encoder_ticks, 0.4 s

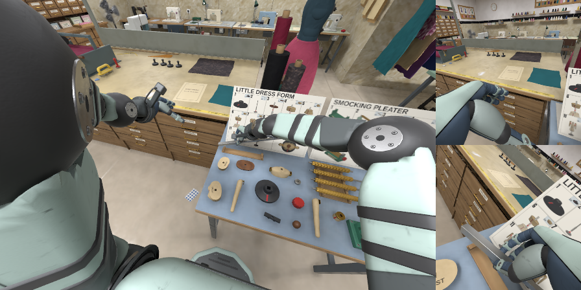R joints 121 -1 40 81 19 -6 -12, 595 55 117, -7 20 -98, 94 33 1, 7, tips 15 28 104, 19 50 105, 1 46 105, -8 35 48. L joints 170 -20 -42 134 -45 8 50, 482 263 321, 51 -50 -70, -71 -71 -1, 81, tips 13 10 103, 18 -89 104, 3 -89 105, -11 -90 102. Torso joints 733. Base. Head 15 49. Camera 130 22 614, 64 18 -75, 27 -96 0
3422,2040,2508,2966,2266,1983,1906,7,15,28,104,19,50,105,1,46,105,-8,35,48,3977,1819,1573,3568,1541,2144,2613,81,13,10,103,18,-89,104,3,-89,105,-11,-90,102,733,0,0,2048,2224,2601

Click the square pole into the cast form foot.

3504,2014,2475,3019,2258,1956,1777,0,11,53,93,18,41,101,5,34,98,-8,36,47,3977,1819,1573,3568,1541,2144,2613,81,13,10,103,18,-89,104,3,-89,105,-11,-90,102,734,0,0,2048,2224,2601
